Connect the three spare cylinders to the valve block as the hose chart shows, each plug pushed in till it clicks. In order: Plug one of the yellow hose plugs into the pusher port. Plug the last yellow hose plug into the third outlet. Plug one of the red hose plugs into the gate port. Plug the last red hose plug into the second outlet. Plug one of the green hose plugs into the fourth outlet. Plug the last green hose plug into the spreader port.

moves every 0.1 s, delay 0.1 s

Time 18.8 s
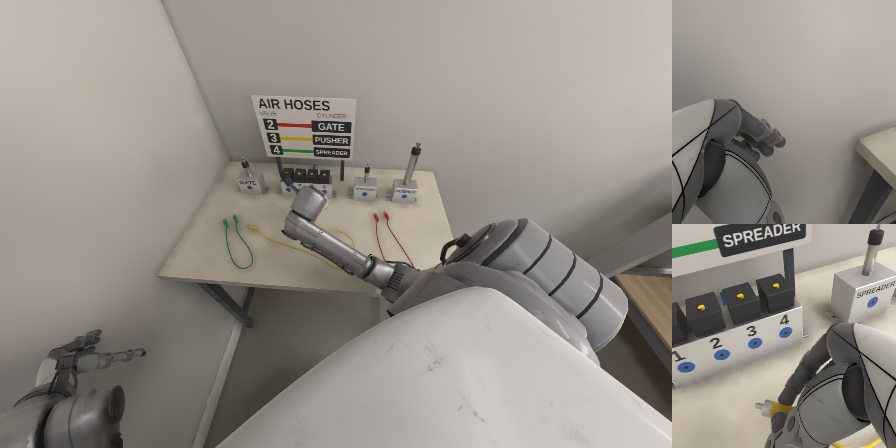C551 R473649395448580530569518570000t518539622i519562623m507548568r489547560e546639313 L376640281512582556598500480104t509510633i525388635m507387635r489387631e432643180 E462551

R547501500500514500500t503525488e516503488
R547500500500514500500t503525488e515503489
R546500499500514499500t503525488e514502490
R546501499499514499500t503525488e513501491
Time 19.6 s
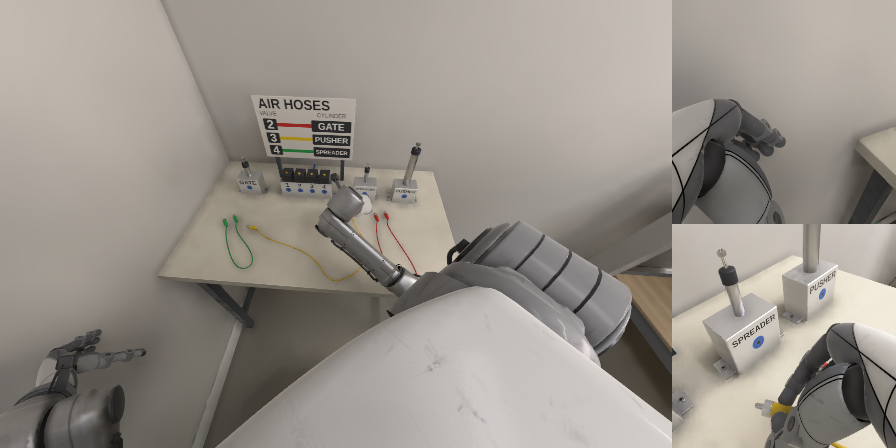C551 R514649396465581547591518536000t518539622i519562623m507548568r489547560e559642303 L376640281512582556598500480104t509510633i525388635m507387635r489387631e431643180 E462551

R545500500500513500500t502525488e512499493
R545500500500513500500t502525488e512499494
R546500500500513499500t502523489i504479488e513499495
R545500500500512499500t502524488e513498495
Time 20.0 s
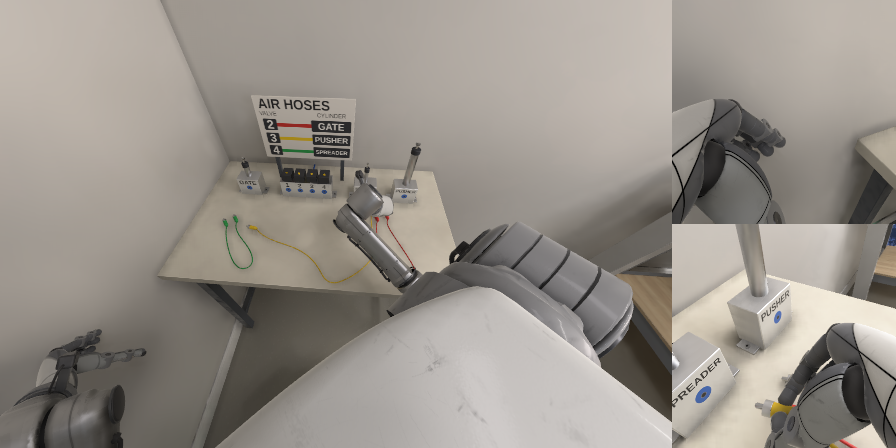C551 R531650397473581553596518520000t518539622i519562623m507548568r489547560e565641299 L375640281512582556598500480104t509510633i525388635m506387635r489387631e431643180 E462551

R545500500500511499500t502523489e513497496
R545501503500510499500t502521491i503481490e513497498
R543504506500510499500t501518492i502484491e512496501
R536507513500509500500t502519491i503483490e508496506
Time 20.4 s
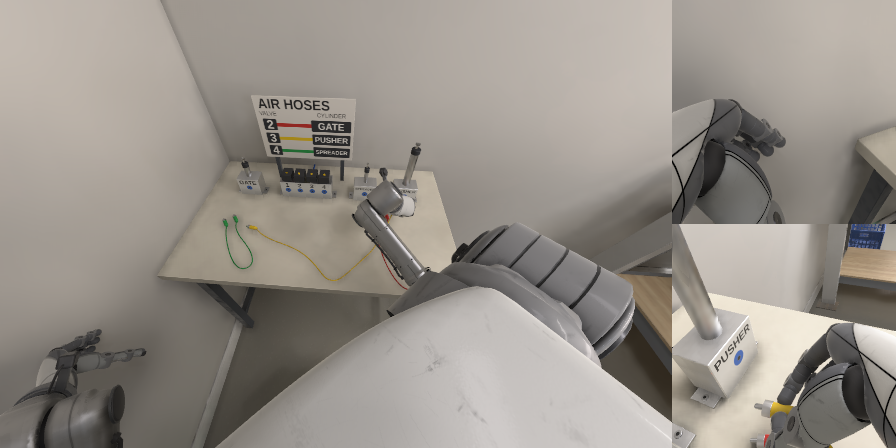C550 R554650398485581556598518502000t518539622i520562623m507548568r489547560e571640297 L375640281512582556598500480104t509510633i525388635m506387635r489387631e431643180 E462551

R528511518500507500500t502522490i502480489e503496511
R517512519500505499500t502524488i500479487e499497513
R507510518500503499500t503525487i505478486e496497514
R501507513t503525487
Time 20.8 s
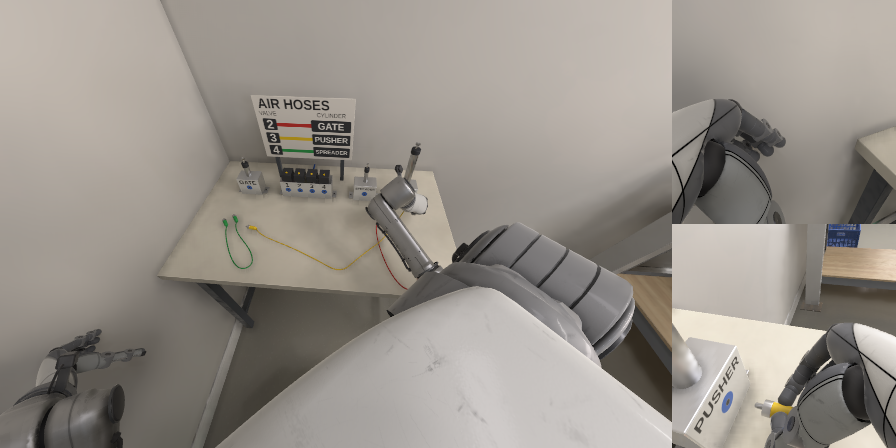C551 R566654404490581557598518492000t518539622i519562623m507548568r489547560e573639301 L375640281512582556598500480104t509510633i525388635m506387635r489387631e431643180 E462551

R500504507t502525487
R500501502t502523489i504479488
R500499500t501518492i503484492m500501499
Rt501512495i502490495r500500499
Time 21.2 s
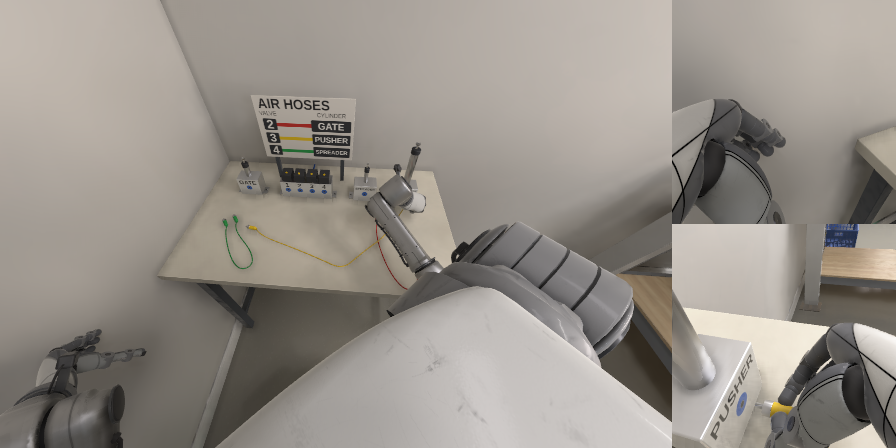C551 R567658409492582557598517490000t518539622i519562623m507548568r489547560e572638304 L375640281512582556598500480104t509510633i525388635m506387635r489387631e431643180 E462551

Rt501512495
Rt501512495i500490495r499500500
R500499499t501512495m500499501r500500501
R499499499t501512495
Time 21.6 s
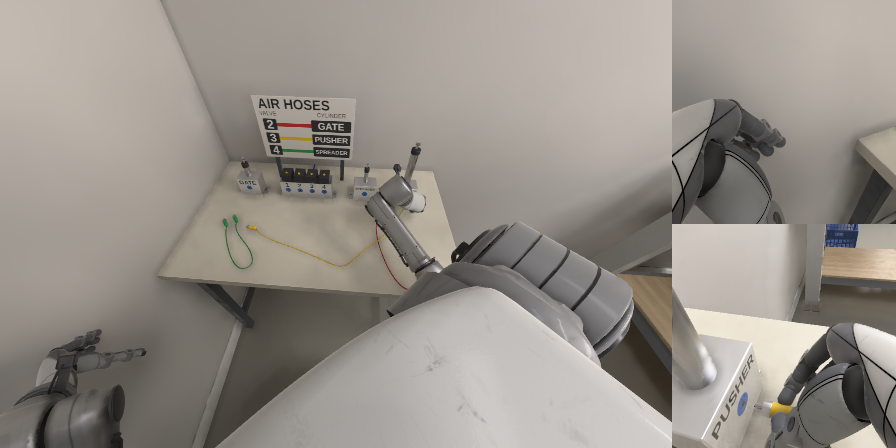C551 R567658409492581557598517490000t518539622i519562623m507549567r489547559e572638304 L375640281512582556598500480104t509510633i525388635m507387635r489387631e431643180 E462551

Rt501512495
Rt501512495
Rt501512495
R500499499t501512496
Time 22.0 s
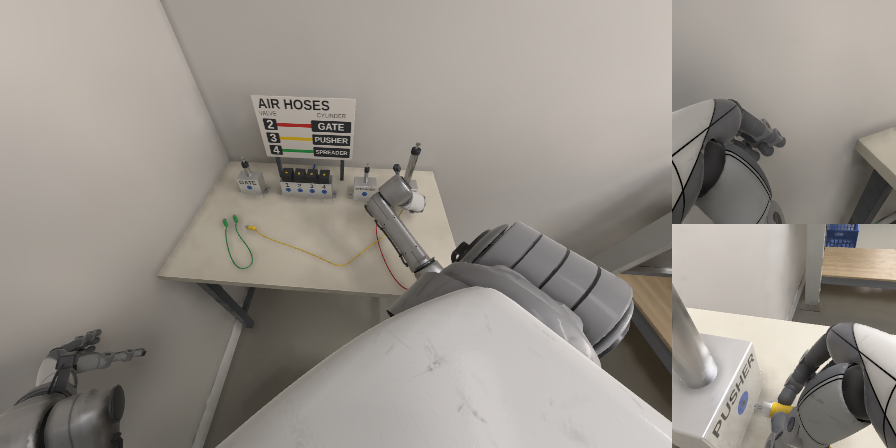C551 R567658409492581557598517490000t518539622i519562623m507548568r489547560e572638304 L375640281512582556598500480104t509510633i525388635m507387635r489387631e431643180 E462551

Rt501512496
Rt501512495
Rt501512495
Rt501512495
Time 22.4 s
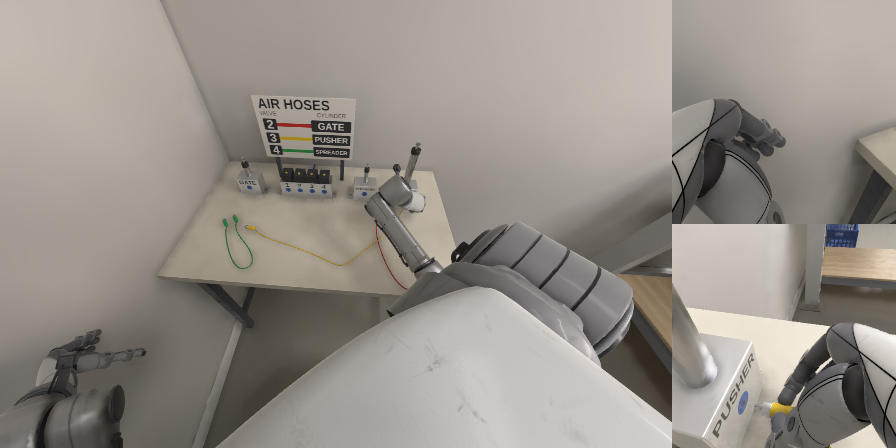C551 R567658409492581557598517490000t518539622i519562623m507548568r489547560e572638304 L375640281512582556598500480104t509510633i525388635m506387635r489387631e431643180 E462551

Rt501512495
Rt501512495
Rt501512495
R500499499500501500500t501512495
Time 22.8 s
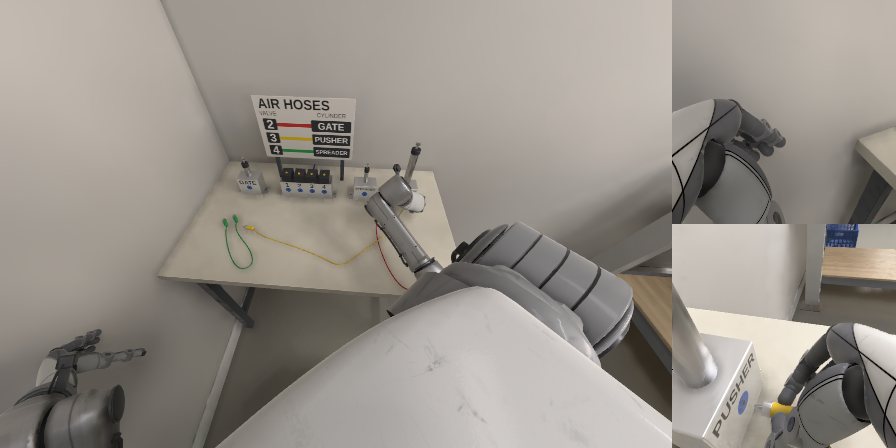C551 R567658409492581557598517490000t518539622i519562623m507548568r489547560e572638304 L375640281512582556598500480104t509510633i525388635m506387635r489387631e431643180 E462551

R500498502498501500500t501512495
R501498504497501500500t501512495
R501499505497501500500t501512495
R501499504t501512495
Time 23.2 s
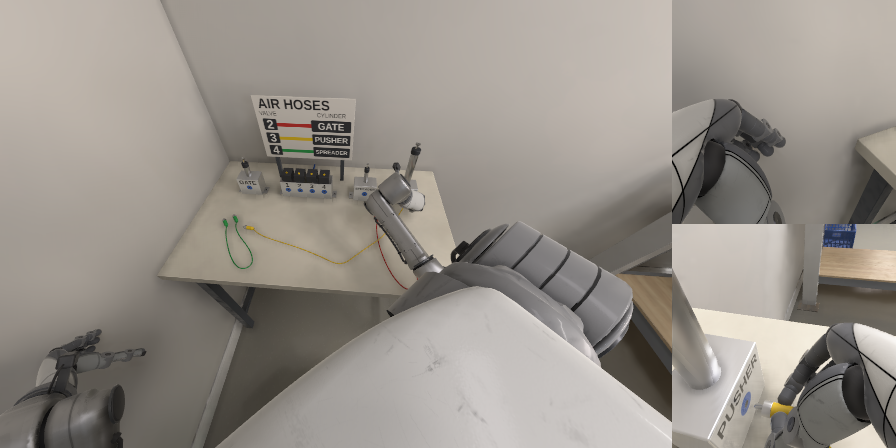C551 R567658410492583555598517488000t518539622i519562623m507548568r489547560e571638306 L375640281512582556598500480104t509510633i525388635m506387635r489387631e431643180 E462551

R501498503t501512495
R500498503t501512496
R500499504t501512496
R500499504t501512495
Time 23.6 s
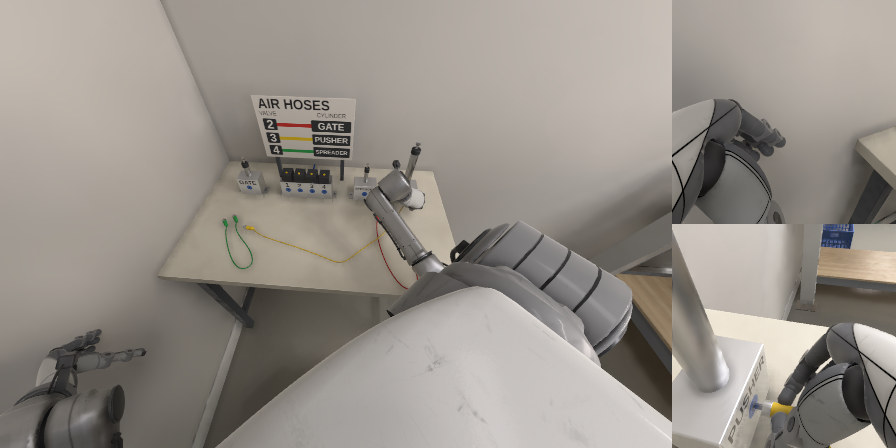C551 R567658412493584554598517488000t518539622i519562623m507548568r489547560e570637308 L375640281512582556598500480104t509510633i525388635m506387635r489387631e431643180 E462551

R501499504t501513494i502488494
R501499505t501516494i502486493
R501499507t501518492i503483491
R501499508t502521491i504481490
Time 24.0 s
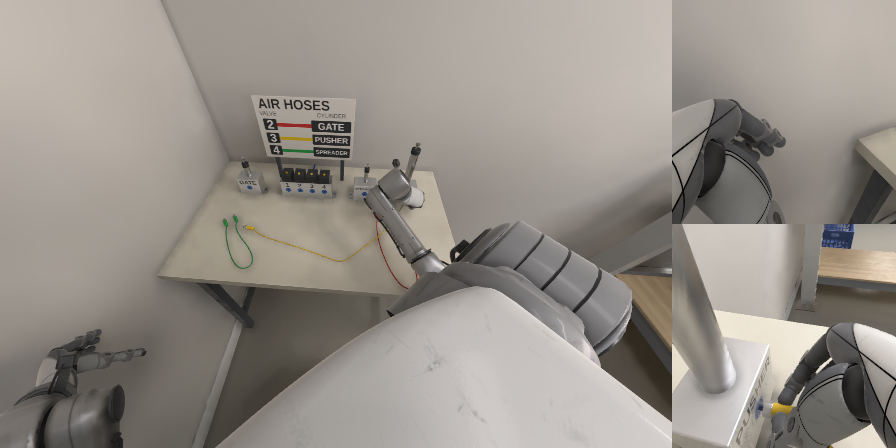C550 R567658414493584554598517488000t518539622i519562623m507548568r489547560e570637310 L375640281512582556598500480104t509510633i525388635m506387635r489387631e431643181 E462551

R501500509t502523489i504480488
R501500510t503526487i505477486
Rt503526487
R501499506t503525488
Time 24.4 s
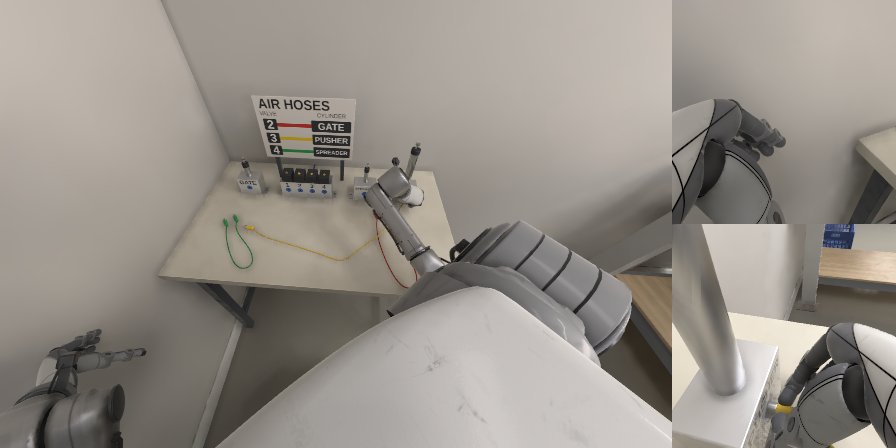C550 R567658416493584554598516487000t518539622i519562623m507548568r489547560e569636312 L375640282512582556598500480104t509510633i525388635m507387635r489387631e431643181 E462551

Rt503525488
Rt503525488
Rt503526488
Rt503526488
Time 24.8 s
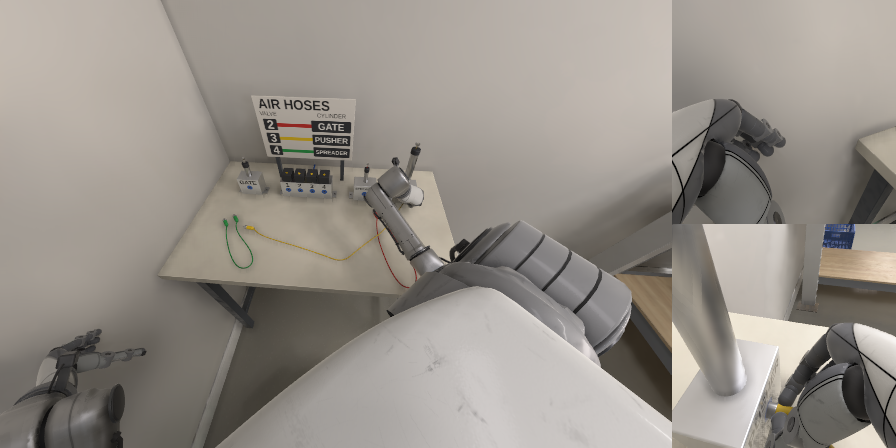C550 R567658417493584554598516488000t518539622i519562623m507548568r489547560e569636313 L375640282512582556598500480104t509510633i525388635m506387635r489387631e431643181 E462551

R501499504t503525488
R500499501t503525488
R500499499t503525488
R500499498t503525488
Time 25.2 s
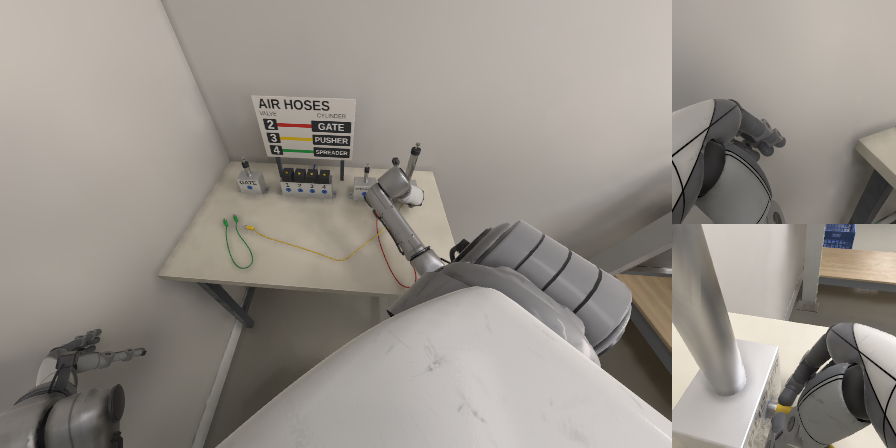C550 R567657416493584554598517488000t518539622i519562623m507548568r489547560e569636312 L375640282512582556598500480104t509510633i525388635m506387635r489387631e431643181 E462551

R500499498t503525488
R500499498t503525488
Rt502522490i504480488
Rt502516493i503485492m500501499r500500499
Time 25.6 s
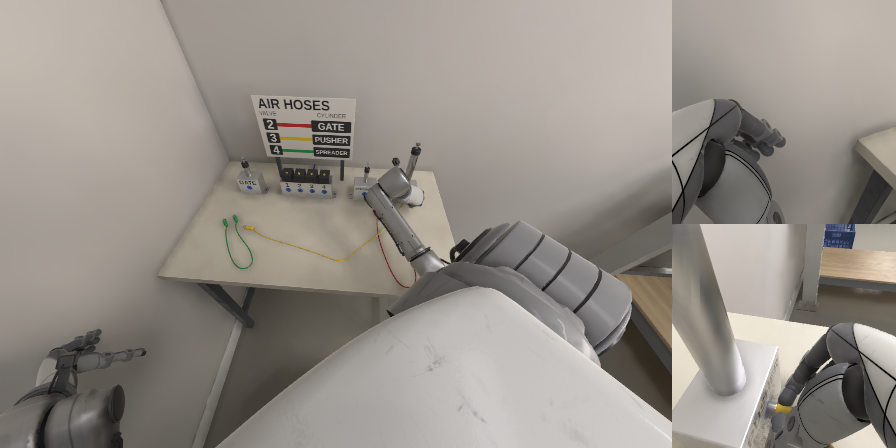C551 R567657416493584554598517488000t518539622i519562623m507548568r489547560e569636311 L375640281512582556598500480104t509510633i525388635m506387635r489387631e431643180 E462551

Rt501511496i502489495
Rt501511495
Rt501513494i502487493r500500501
Rt502516493i503485492m500499501
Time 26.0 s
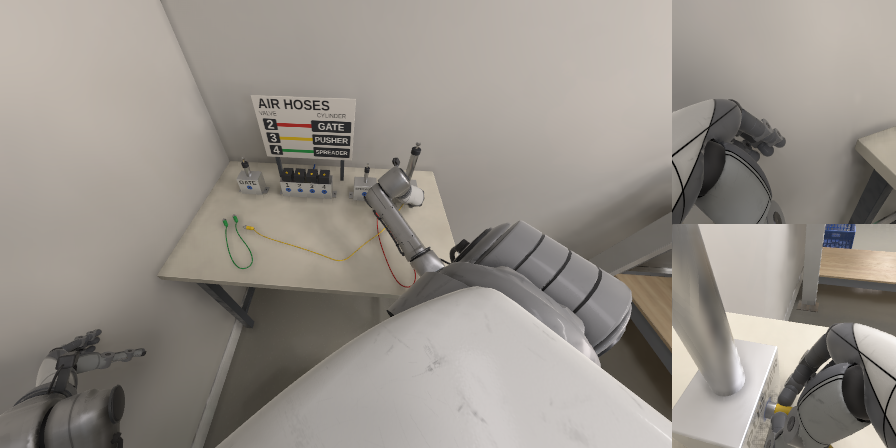C551 R567657415493584554598517488000t518539622i519562623m507549567r489547559e569636311 L375640281512582556598500480104t509510633i525388635m506387635r489387631e431643180 E462551

Rt502518492i503483491
Rt502521491i503481489
Rt501513495i499486493
Rt500502499i498497498
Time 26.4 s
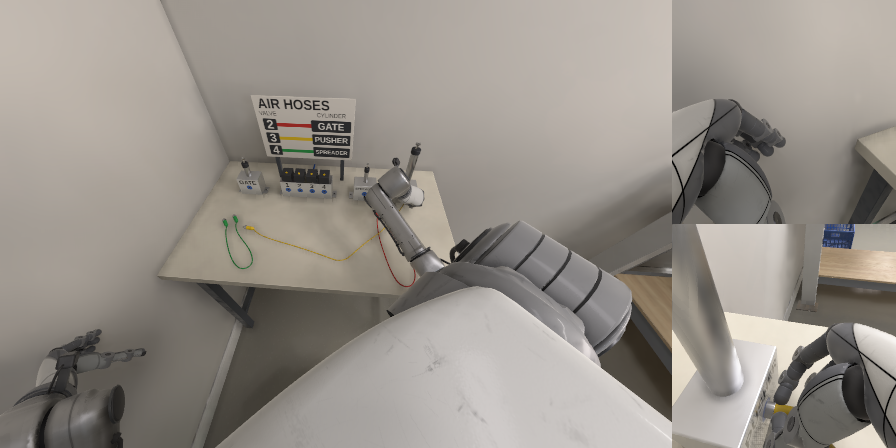C551 R567657415493584554598517487000t518539622i523562624m507548568r489547560e569636311 L375640281512582556598500480104t509510633i525388635m506387635r489387631e431643180 E462551

Rt500499500i499501500m500501499
hold
Rt500499500i500502500
Rt500499500
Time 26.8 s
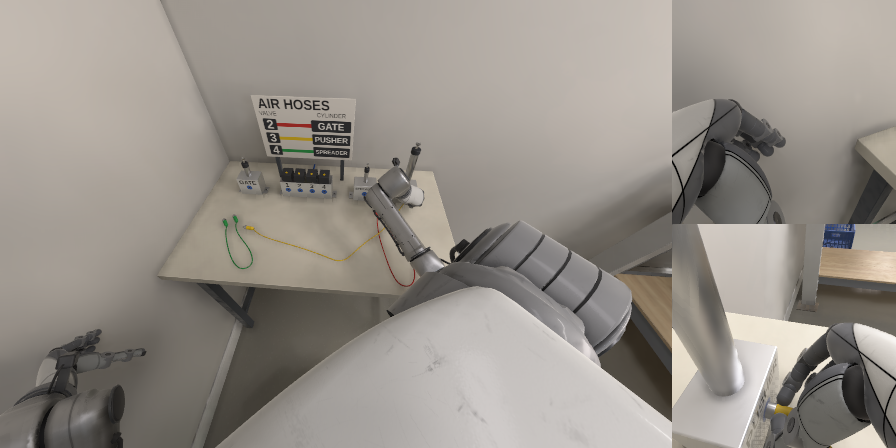C551 R567657415493584554598517488002t518538623i521563624m507549567r489547560e569636311 L375640281512582556598500480104t509510633i525388635m506387635r489387631e431643180 E462551

Rt499495500i500505500
Rt499493500i498506500m500499505r500498504
Rt499495500m500497508r500499505
Ri498502500m500500508r500499506
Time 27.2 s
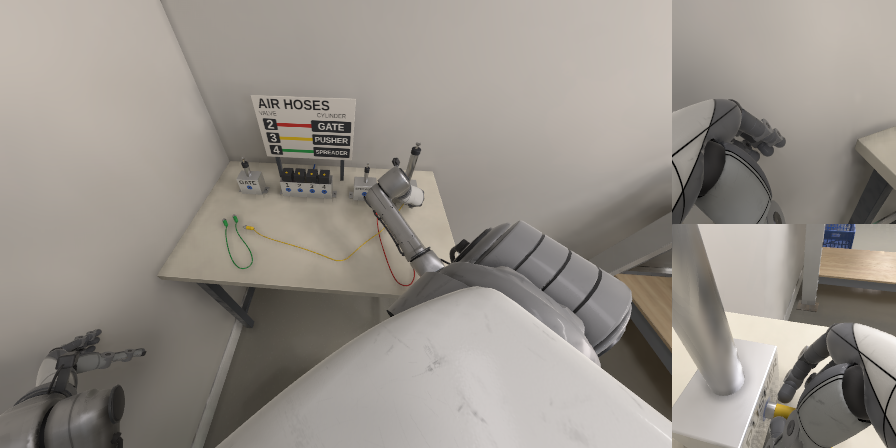C551 R567658415493584554598517488009t517534623i520568624m507549568r489547561e569636311 L375640281512582556598500480104t509510633i525388635m506387635r489387631e431643180 E462551

R500498499m500500507r500499506
R500495499m500500506e503498502
R500490498r500498504
R500484494
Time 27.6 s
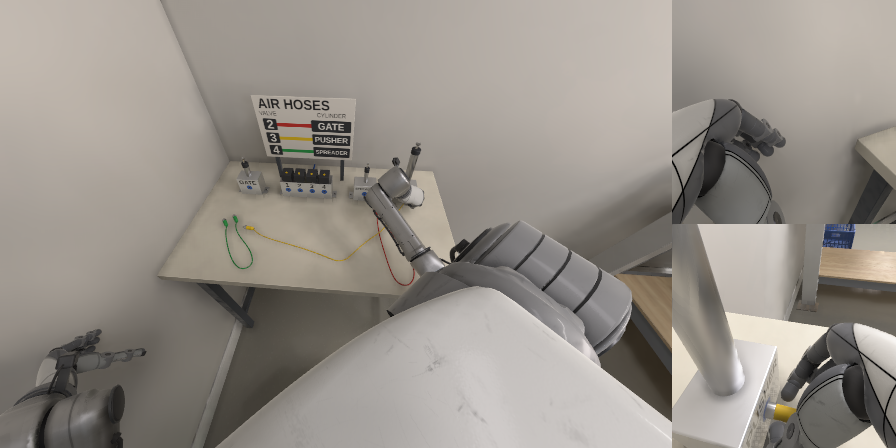C551 R567657415493584554598517488011t517532623i518570624m507548578r489545569e570636311 L375640281512582556598500480104t509510633i525388635m507387635r489387631e431643180 E462551

R499480490
R498479484
R498480479
R498482477e505502490
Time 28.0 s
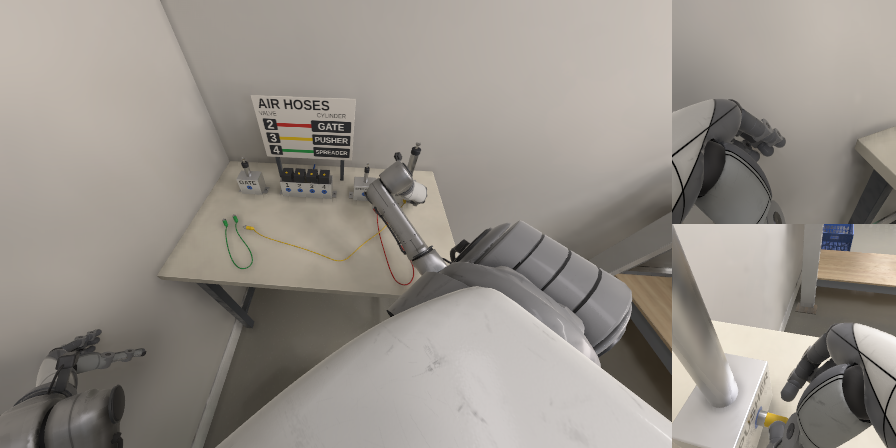C551 R567649411493584555598517488011t517532623i518570624m507547580r489543571e571636310 L375640281512582556598500480104t509510633i525388635m506387635r489387631e431643180 E462551

R498485478e505502491
R499490484
R499494490
hold
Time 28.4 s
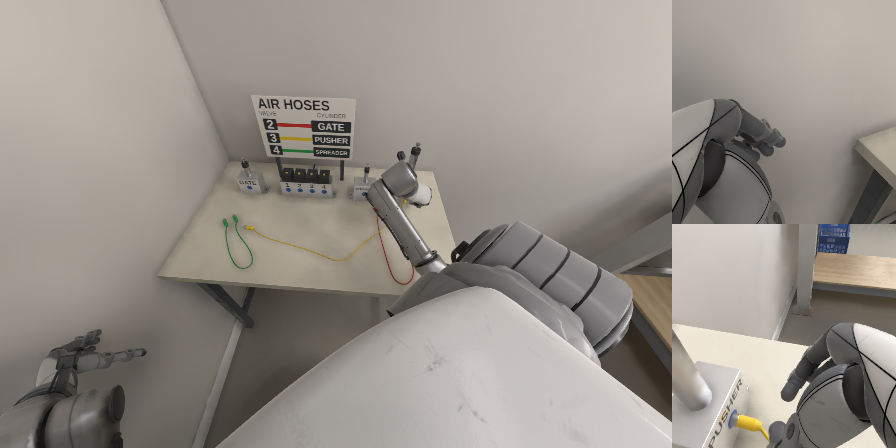C550 R566643403493583555598517488011t517532623i518570624m507547580r489543571e572637306 L375640281512582556598500480104t509510633i525388635m506387635r489387631e431643181 E462551

hold
hold
hold
hold
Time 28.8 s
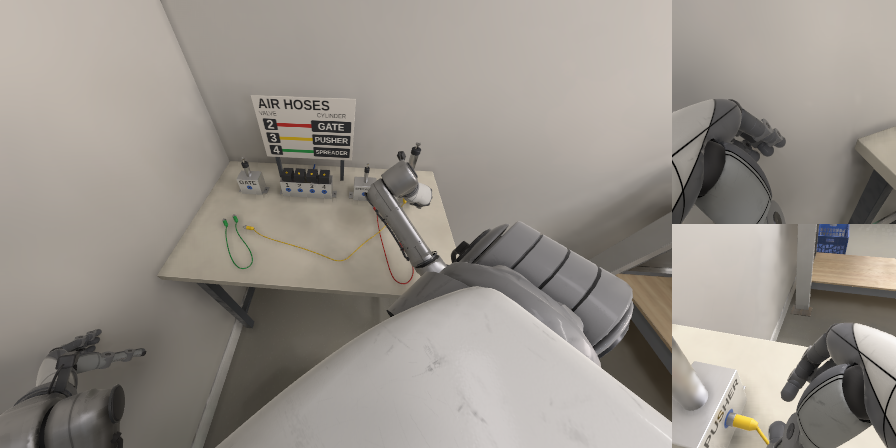C551 R566643402493584554598517488011t517532623i518570624m507547580r489543571e572637306 L375640281512582556598500480104t509510633i525388635m506387635r489387631e431643180 E462551

hold
hold
hold
hold
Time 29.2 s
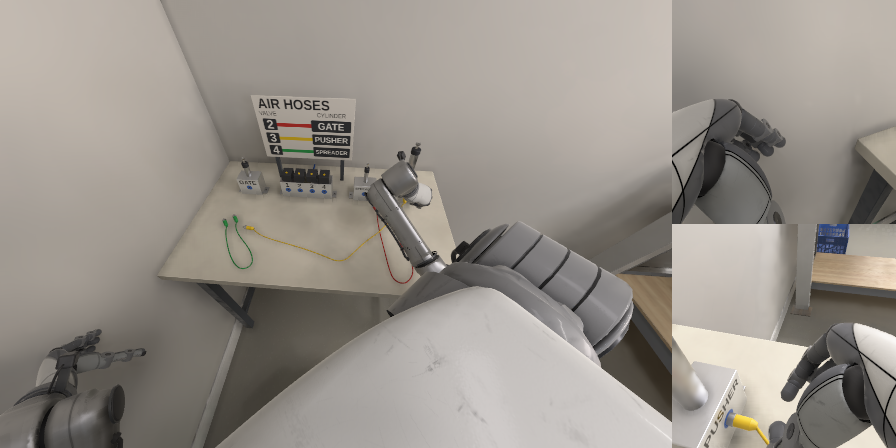C551 R566643402493584554598517488011t517532623i518570624m507547580r489543571e572637306 L375640281512582556598500480104t509510633i525388635m507387635r489387631e431643180 E462551

hold
hold
hold
hold
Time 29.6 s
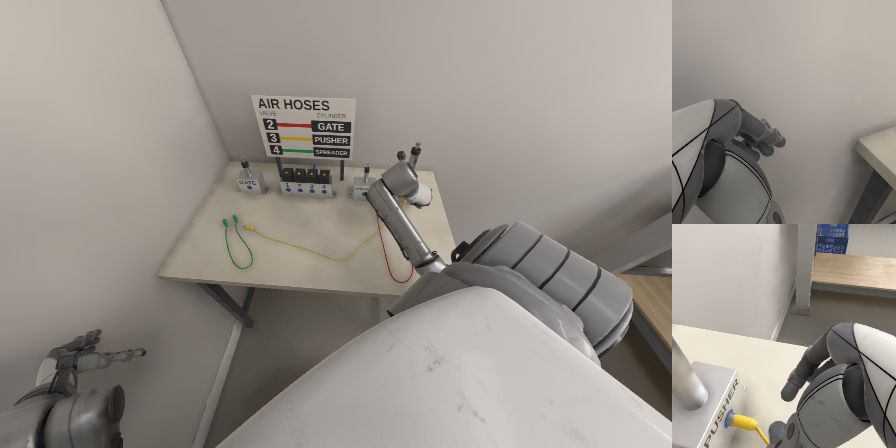C551 R566643402493584554598517488011t517532623i518570624m507547580r489543571e572637306 L375640281512582556598500480104t509510633i525388635m506387635r489387631e431643180 E462551

hold
hold
hold
hold
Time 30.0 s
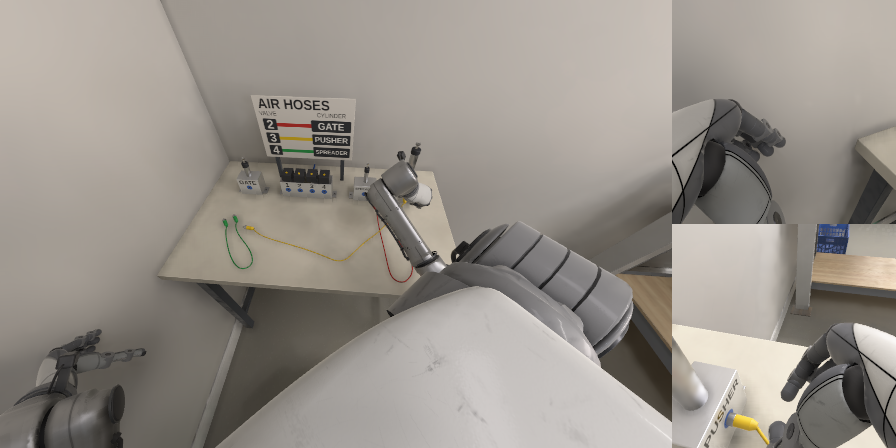C551 R566643402493584554598517488011t517532623i518570624m507547580r489543571e572637306 L375640281512582556598500480104t509510633i525388635m506387635r489387631e431643180 E462551

hold
hold
hold
hold
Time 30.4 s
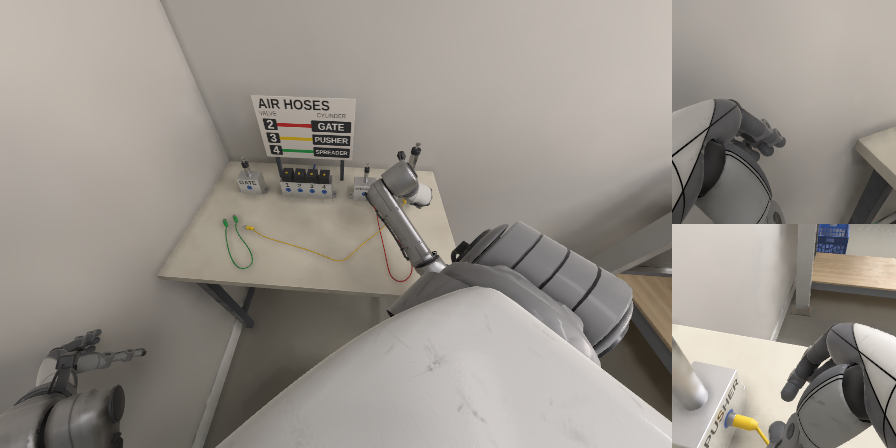C551 R566643402493584554598517488011t517532623i518570624m507547580r489543571e572637306 L375640281512582556598500480104t509510633i525388635m507387635r489387631e431643180 E462551

hold
hold
hold
R493499498500499500500t500499500i499501500
